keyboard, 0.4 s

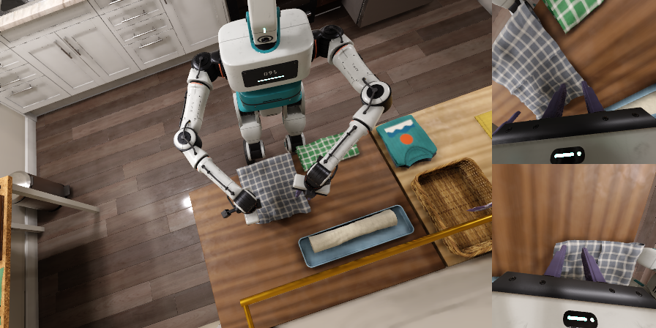R -126 1106 193, -1 100 5, -24 -5 97, 39. L 88 1099 252, -13 99 -4, 97 12 -23, 40. Base. Camera 1976, -13 93 34, 99 14 0

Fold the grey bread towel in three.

R> d3 f2 s6 k1 z3 L> d1 f3 s10 k1 e16 l2
